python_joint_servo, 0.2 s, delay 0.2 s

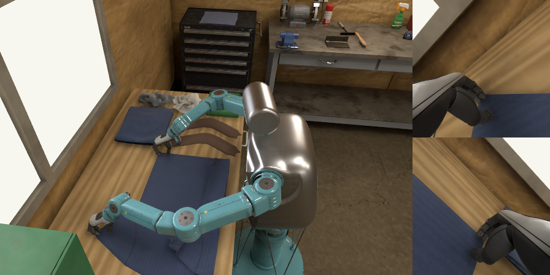R joints 88 44 -85 102 46 -70 65, 604 -193 842, 0 0 -100, 100 -1 0, 28, tips 15 25 124, 21 68 126, 4 69 125. L joints 92 33 -84 54 62 -54 36, 737 306 842, 0 0 -100, -99 -13 0, 28, tips 15 -25 125, 21 -68 125, 4 -69 125. Torso joints 210. Base. Camera 224 1002 1979, 10 -76 -64, -99 -13 1
right.servo_j([1.542, 0.763, -1.476, 1.782, 0.801, -1.221, 1.139])
right.gripper.move(0.028)
right.move_thumb(0.015, 0.025, 0.124)
right.move_index(0.021, 0.068, 0.126)
right.move_middle(0.004, 0.069, 0.125)
left.servo_j([1.608, 0.570, -1.458, 0.935, 1.083, -0.939, 0.625])
left.gripper.move(0.028)
left.move_thumb(0.015, -0.025, 0.125)
left.move_index(0.021, -0.068, 0.125)
left.move_middle(0.004, -0.069, 0.125)
torso.move(0.210)
base.move(0.000, 0.000, 0.000)

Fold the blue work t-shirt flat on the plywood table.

right.servo_j([1.531, 0.761, -1.479, 1.778, 0.790, -1.213, 1.143])
left.servo_j([1.598, 0.567, -1.457, 0.928, 1.079, -0.929, 0.625])
